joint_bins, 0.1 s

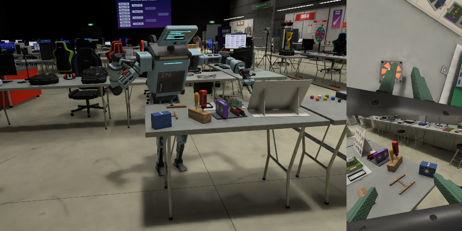R joints 16 46 70 141 -74 88 -15, 319 -388 356, 78 50 -36, 59 -79 18, 110. L joints 91 95 -86 93 -89 32 1, 474 634 91, 62 3 -79, 5 -100 1, 28. Torso joints 424. Base. Camera 2365 -804 611, -90 32 -30, 35 94 -2

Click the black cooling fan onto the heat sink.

128 128 128 128 128 128 128 255 124 126 125 126 111 121 150 66 128 128 128 128
